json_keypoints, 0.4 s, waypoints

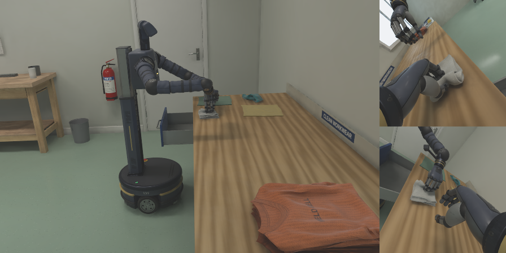R 509 -374 937, 7 27 -96, 24 93 28, 34, tips 15 22 124, 21 71 125, 4 71 126, -12 72 122, -27 74 109. L 489 -189 826, 0 -21 -98, -3 98 -21, 11, tips 17 -36 123, 21 -62 125, 4 -62 125, -13 -59 122, -28 -60 110. Base. Camera 480 -2319 1490, -5 94 -34, 100 4 -4
{"right": {"points": [501.2, -406.2, 1052.2, 502.7, -399.2, 929.4, 515.7, -349.0, 944.3], "thumb": [15.3, 22.2, 124.5], "index": [21.1, 71.1, 125.3], "middle": [3.8, 71.1, 125.5], "ring": [-12.4, 71.7, 121.6], "little": [-27.4, 73.5, 109.3]}, "left": {"points": [489.0, -163.9, 943.7, 489.0, -173.5, 823.1, 490.0, -203.7, 829.5], "thumb": [17.0, -36.2, 122.8], "index": [21.3, -62.0, 124.7], "middle": [4.0, -62.1, 124.6], "ring": [-13.0, -59.0, 121.7], "little": [-27.5, -60.1, 109.5]}, "base": [0.0, 0.0, 0.000]}

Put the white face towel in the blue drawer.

{"right": {"points": [501.3, -406.4, 1052.3, 502.7, -399.5, 929.5, 515.7, -349.1, 944.4], "thumb": [15.4, 22.0, 124.5], "index": [21.0, 70.3, 125.3], "middle": [3.8, 71.2, 125.5], "ring": [-12.4, 71.7, 121.5], "little": [-27.4, 73.1, 109.3]}, "left": {"points": [488.7, -178.1, 990.1, 489.0, -203.5, 872.4, 489.6, -222.8, 878.3], "thumb": [16.9, -50.6, 117.5], "index": [20.7, -52.7, 121.8], "middle": [4.0, -57.4, 122.8], "ring": [-13.0, -58.3, 121.5], "little": [-27.6, -59.9, 109.5]}}
